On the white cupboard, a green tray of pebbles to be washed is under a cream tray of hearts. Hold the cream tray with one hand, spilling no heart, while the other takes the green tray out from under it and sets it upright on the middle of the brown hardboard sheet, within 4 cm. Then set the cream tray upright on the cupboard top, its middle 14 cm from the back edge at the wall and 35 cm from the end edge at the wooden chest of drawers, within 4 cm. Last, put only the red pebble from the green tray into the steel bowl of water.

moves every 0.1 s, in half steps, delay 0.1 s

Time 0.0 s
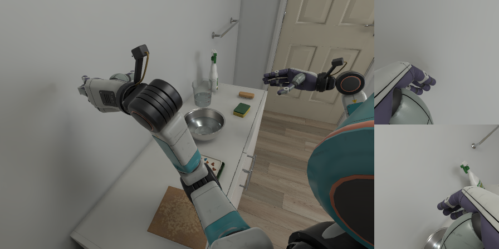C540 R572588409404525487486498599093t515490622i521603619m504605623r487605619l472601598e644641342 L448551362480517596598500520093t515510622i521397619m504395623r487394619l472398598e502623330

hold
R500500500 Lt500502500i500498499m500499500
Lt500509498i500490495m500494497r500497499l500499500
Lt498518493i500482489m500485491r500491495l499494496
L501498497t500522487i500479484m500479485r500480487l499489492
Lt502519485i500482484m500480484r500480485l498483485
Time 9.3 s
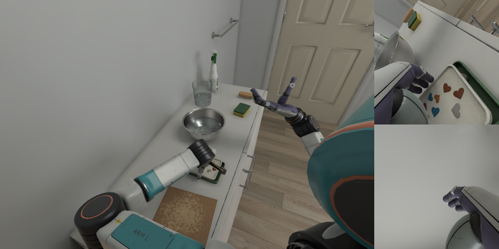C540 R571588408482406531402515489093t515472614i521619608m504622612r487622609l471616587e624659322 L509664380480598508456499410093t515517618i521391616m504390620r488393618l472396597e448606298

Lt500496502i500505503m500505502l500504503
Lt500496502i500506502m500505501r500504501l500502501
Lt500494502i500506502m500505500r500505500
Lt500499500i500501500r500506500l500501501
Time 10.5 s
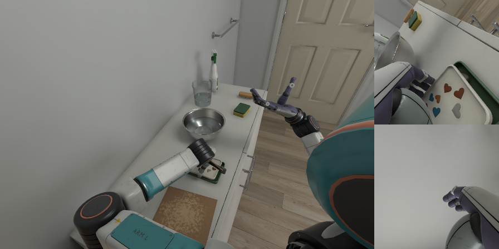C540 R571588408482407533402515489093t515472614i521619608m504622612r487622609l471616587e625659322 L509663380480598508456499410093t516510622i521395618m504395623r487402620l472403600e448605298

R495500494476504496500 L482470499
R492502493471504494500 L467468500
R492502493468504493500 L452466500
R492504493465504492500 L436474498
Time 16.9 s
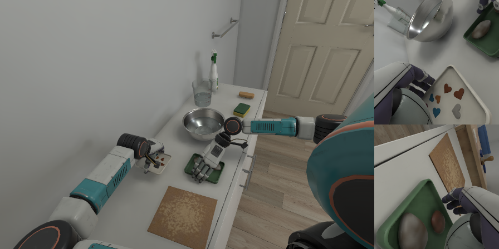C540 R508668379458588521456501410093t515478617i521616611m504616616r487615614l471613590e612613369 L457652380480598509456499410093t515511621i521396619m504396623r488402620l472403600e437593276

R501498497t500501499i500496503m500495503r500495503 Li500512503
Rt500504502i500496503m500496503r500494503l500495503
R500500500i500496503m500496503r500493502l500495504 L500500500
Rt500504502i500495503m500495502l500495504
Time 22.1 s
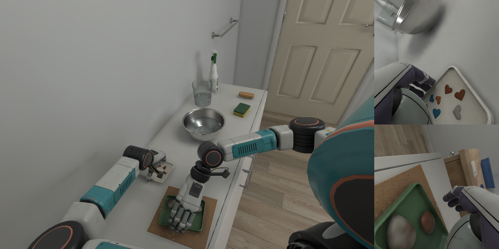C540 R487660332454588510480501402093t515475615i521620608m505621612r487622609l471616587e589611366 L457667380480598509456499410093t515512621i521397619m504397623r488401620l472403600e438598278

R500452500t500498499 Li500511503m500507501
R500470500 L501504497
R500486500
hold
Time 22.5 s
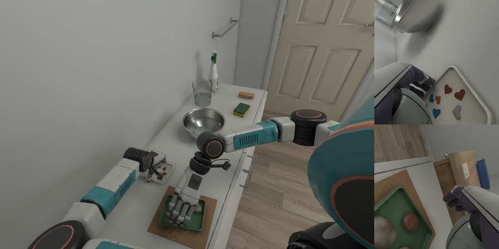C540 R487650332454588510480501402093t515474615i521620608m505621612r487622609l471616587e589606368 L457668380480597509456500410093t515512621i521397619m504397623r488401620l472403600e438598278

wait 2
Rt500499500i500499501m499499500
Rt500502502i498496504m499484505r500493504l500499501
Rt502508506i496490508m499455505r500467509l500486511
Rt501514507i495486509m501429488r501427494l504449515
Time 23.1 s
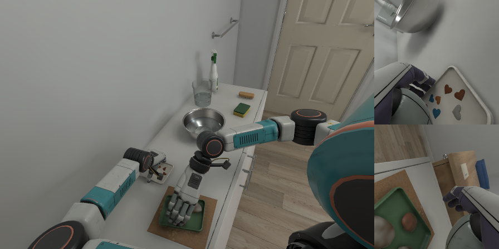C540 R487650332454588510480501402093t515473615i521619609m504618614r487621610l471616587e589606368 L457668380480597510456500410093t515512621i521397619m504397623r488401620l472403600e438598278

Rt500514506i496487507m503433471r503424475l509426496
Rt500510503m501458471r505444462l510435476
Rm500485485l507464471
Rm501495493l504488481
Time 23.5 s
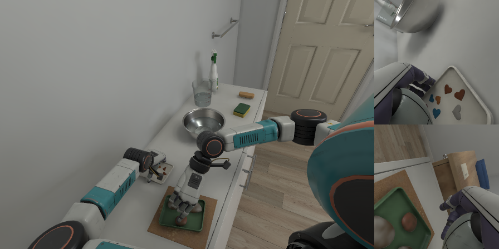C540 R487650332454588510480501402070t516488622i516604618m505542594r490539594l478545592e589606368 L457668380480597510456500410093t515512621i521397619m504397623r488401620l472403600e438598278

Rt499500500r500498494l502497494
Rt499503500i500497501r500499497l502498495 Lt500493501i500506501m500504500
Rt499507500i500494502 Lt501500500i500501500m500501500
Rt499510500i499491503 Lt500501500i500499500m500499500r500499500l500499500
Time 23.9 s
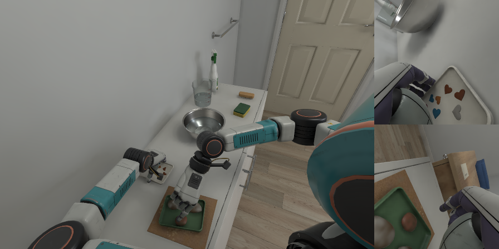C540 R487650332454588510480501402064t516490622i516603619m506537588r491532579l481533573e589606368 L457668380480597510456500410093t515512621i521397619m504397623r488401620l472403600e438598278

Rt499510499i499490502 Lt500501499m500499500r500499500l500499499
Rt500509498i500490497l501500500 L501502497t499501499i500499499r500499500l500498499
Rt500510492i500490491 Lm500499499l500498499
R501498502t500511487i500490486 Lt499505497i500495497m500495497r500494499l500494497
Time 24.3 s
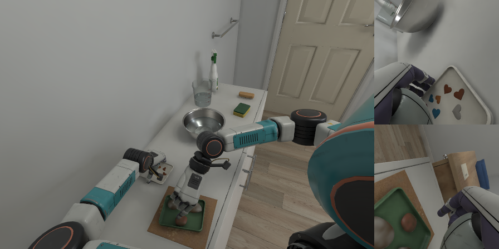C540 R487650331454588510480501402046t515502622i515591621m506537587r491532578l481532570e589606368 L457668380480597509456500410093t515514620i521395618m504395623r487399620l472402600e438598278

R501498502t500510487i501490487 Lt505509494i500490493m500491494r500485494l500490494
Rt501509490i502490491 Lt500511494i500489492m500489493r500482491l500488492
Rt502509494i502491496 Lt498506497m500491495r500488493
Rt501505497i501497499 Lt497501500i500497498m500495497r500495496l500494495
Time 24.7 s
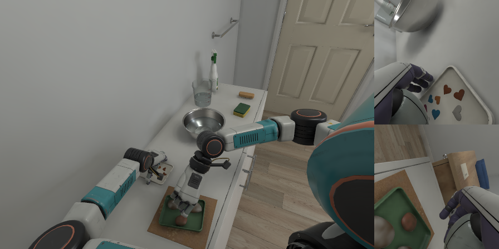C540 R487650332454588510480501402027t516515608i516578606m506537587r491532578l482532571e589605368 L457669380480598509456499410093t518523616i521386613m504387618r487386615l471392594e438598279

Rt500504498i500497500
Rt500502500i500498500m500500499
Rt500506499i501493498m500499497r500499497l501500498
Rt500502499i500499500m500500499r500500499l501500500
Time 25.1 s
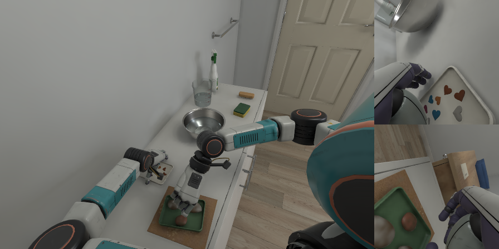C540 R487650332454588510480501402018t517522605i517573605m506536587r491532578l482532571e589606368 L457669381480598509455499410093t515524616i521383611m504382615r487381611l471387589e438598279

Rt500504499i500496499m500500499r500500499l501500499
Rt500499500i499502501m500500502r500500501l500500501 L498494496
R498500496499504498500m500500501 L498482496
R498502496498512496500 L498468496
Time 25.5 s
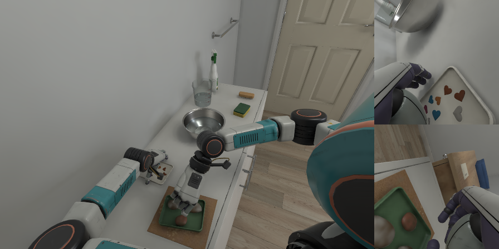C540 R487650332454588510480501402013t517525604i517569605m506536586r491531577l482532570e589606368 L457668380480598509455499410093t515524616i521383611m504382615r487381611l471387589e438598279

R498502496498518495500 L498454496
R498504496495524494500 L495440494
R498504495494528492500 L491426489502504499500
R498506495494530492500e495484504 L487422482508510499500
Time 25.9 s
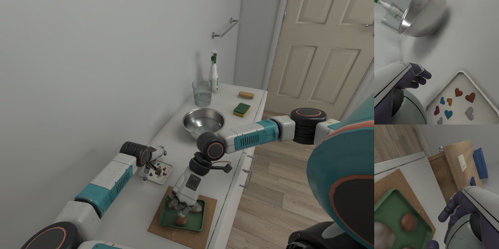C540 R486651331459590513468500405015t517524604i517571605m506536587r491531578l481532570e589605368 L456659379480598509456499410093t515524616i521383611m504382615r487381611l471387589e437595276

R495504494494532492500 L480426472514516498500
R496504491495532489500 L475440465518520496500
R495506494495532489500 L474460466520524495500
R494506496493530490500 L472476467520524495500
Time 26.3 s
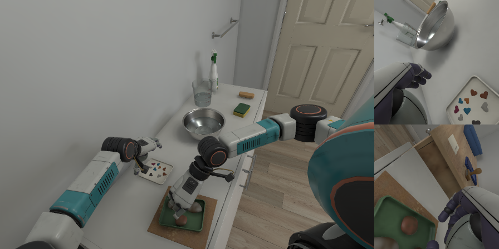C540 R486652330470594518446499416015t517524604i517571605m506536587r491531578l481532570e588602368 L452643374483596520446508416093t515524616i521383611m504382615r487381611l471387589e435590266

R496504495494530492500 L472478467522524495500
R498504495494532492500 L472476467522524495500
R498506495493532490500 L474476466521526497500
R496508495493532490500 L475478470521524497500
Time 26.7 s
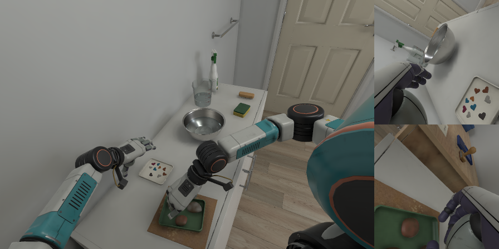C540 R485653329481596519428500431015t517524604i517571605m506536587r491531578l481532570e585601368 L446638368492592538432523430093t515524616i521383611m504382615r487381611l471387589e434589254

R496506495493532490500 L480482474518520496500
R498506495493532490500 L485486481514516498500
R497506497496532491500 L491488489511512500500
R497506497496532491500 L495494494
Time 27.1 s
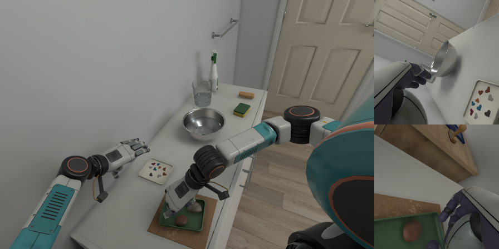C540 R485655328494598517413503450015t517524604i517571605m506536587r491531578l481532570e582602367 L442634362500586551423533445093t515524616i521383611m504382615r487381611l471387589e435588249

R496506495493532490500
R496506495493530490500
R497506497493530490500
R497504497494532492500e484522485
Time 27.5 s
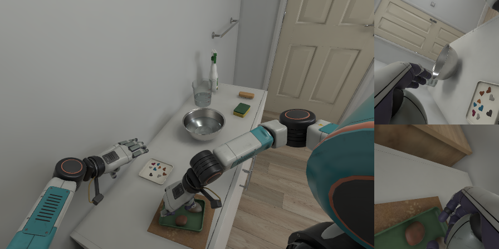C540 R484657328505599513404508472015t517524604i517571605m506536587r491531578l481532570e579604365 L441633362502585553422534448093t515524616i521383611m504382615r487381611l471387589e435588248

R497504497496532491500e485528482
R496506495495532489500
R497506497493532490500
R498508496493530490500
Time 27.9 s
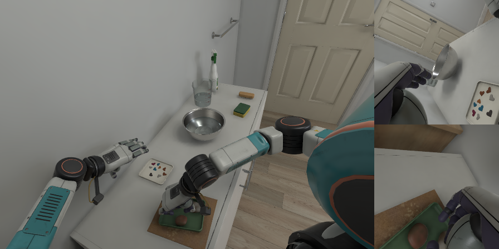C540 R483658327515599506401515495015t517524604i517571605m506536587r491531578l481532570e575608361 L441633362502585552422534448093t515524616i521383611m504382615r487381611l471387589e435588248

R497506497496530491500
R497506497496528491500
R498506496494524492500
R499504498497520493500
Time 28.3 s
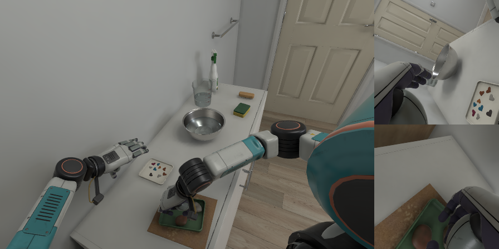C540 R483660326522598497404522517015t517524604i517571605m506536587r491531578l481532570e571609359 L441633362502585552422534447093t515524616i521383611m504382615r487381611l471387589e435588248

R499502498498514496500
hold
R500500500500502500500
hold
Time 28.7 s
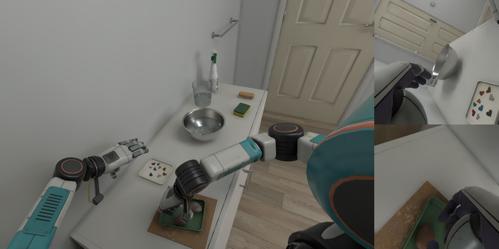C540 R483661325525597493407526527015t517524604i517571605m506536587r491531578l481532570e569610357 L441633362502585552422534448093t515524616i521383611m504382615r487381611l471387589e435588248

hold
Rt502497504
Rt502492509
hold
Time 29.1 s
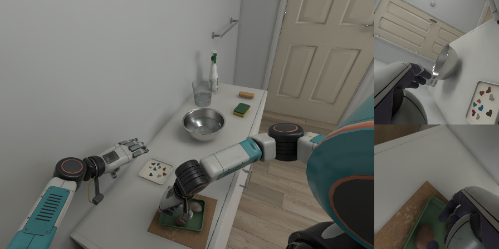C540 R483661326525597493407526527016t517523605i517571605m506536587r491531578l481532570e569610357 L441633362502585552422534448093t515524616i521383611m504382615r487381611l471387589e435588248

Rt500494507
Rt498496505
Rt498496505
Rt498496504
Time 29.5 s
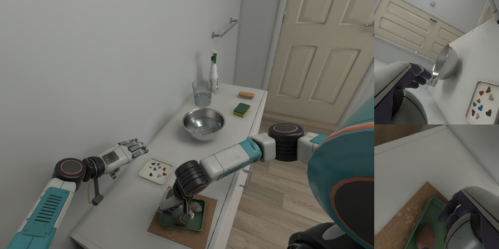C540 R483661325525597493407526527024t518515615i517571605m506536587r491531578l481532570e569610357 L441633361502585552422534447093t515524616i521383611m504382615r487381611l471387589e435588248

Rt498496504 L503498501
Rt499497503
Rt499497503
Rt499497502
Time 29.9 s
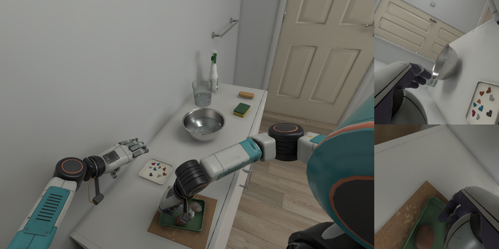C540 R483661326525597493407526527029t516510620i517571605m506536587r491531578l481532570e569610357 L441633362502585552422534448093t515524616i521383611m504382615r487381611l471387589e435588248

hold
R501500497
R501510497
R502522499t500498500
R503526501t500498500
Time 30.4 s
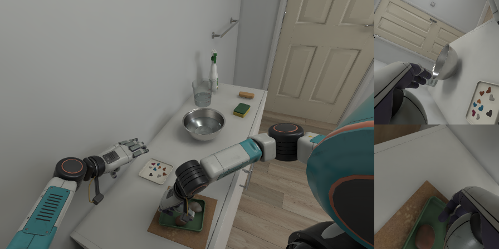C540 R483661325525597493407526527032t515507622i517571605m506536587r491531578l481532570e569611357 L441633362502585552422534448093t515524616i521383611m504382615r487381611l471387589e435588248

R501526502t500499500
R500522500t500501500
R501518497
R502510499
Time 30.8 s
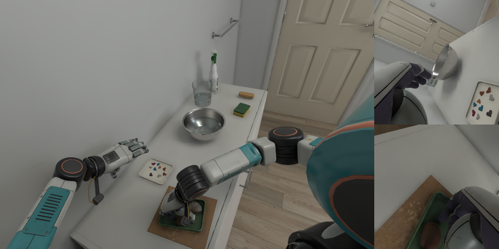C540 R483667326525597493407526527033t515505622i517571605m506536587r491531578l481532570e570614356 L441633362502585552422534447093t515524616i521383611m504382615r487381611l471387589e435588248

L501498497
hold
L500500500
L498500501
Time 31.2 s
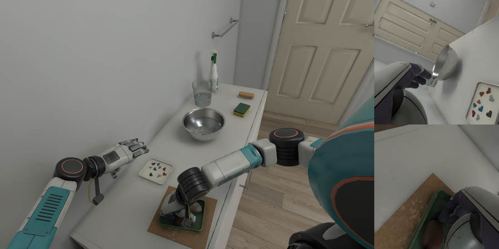C540 R483669326525597493407526527033t515506622i517571605m506536587r491531578l481532570e571614356 L442633362502585552422534448093t515524616i521383611m504382615r487381611l471387589e435588248

hold
hold
R502500499502500505500t500500499i500498500
R502504499503500512500t500504492i500495500
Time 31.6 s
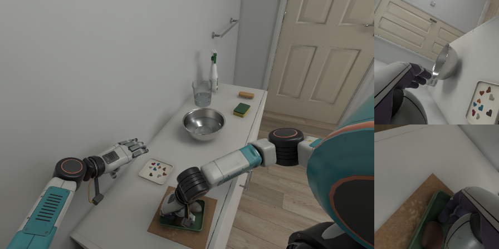C540 R483669326525597493407526527033t515506622i517571605m506536587r491531578l481532570e570614356 L441633362502585552422534447093t515524616i521383611m504382615r487381611l471387589e435588248

R504506498504500514500t500504491i501495500
R504506498505500515500t500504492i501495500e523522503
R502504499505500515500t500504492i501495499e525530497
R500504500502502514500t501506494i501495499
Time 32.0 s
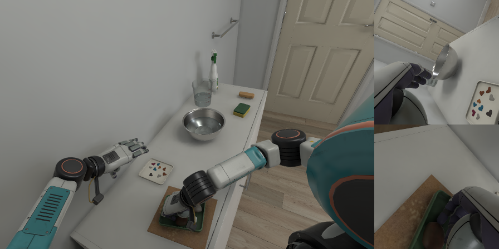C540 R483670326515599496405516527027t515510614i518566605m506536587r491531578l481532570e574617357 L441633362502585552422534447093t515524616i521383611m504382615r487381611l471387589e435588248

R500504500501500508500t501506495i500495499
R502502499502500504500t500501500i500499499
Rt500504501i501495498m500500499r500500498l501500499
R502500499500500500500m500499497r500499497l501500498
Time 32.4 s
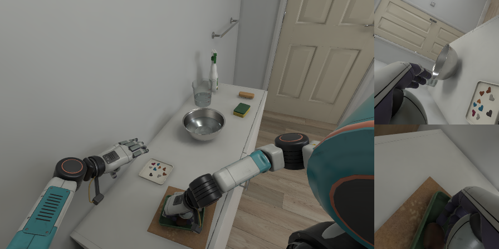C540 R483670326508600498404509528021t516514608i518563605m506536587r491531578l481532570e577621356 L441633362502585552422534448093t515524616i521383611m504382615r487381611l471387589e435588248

Rt500504500i501495498r500499496
R500502500t500504499m500499497l501500498
R500500500
R500496500
